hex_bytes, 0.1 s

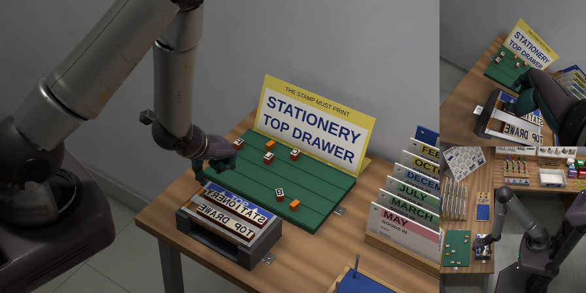R -45 998 1017, 0 100 -1, 66 1 75, 18, tips 15 23 124, 15 70 126, 7 43 74, -10 40 66, -21 39 59. Base. Camera 1087, -2 67 74, 100 3 0

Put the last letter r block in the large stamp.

89190180B80080881CCE6800800800800800800800800800800800800800800800800800800
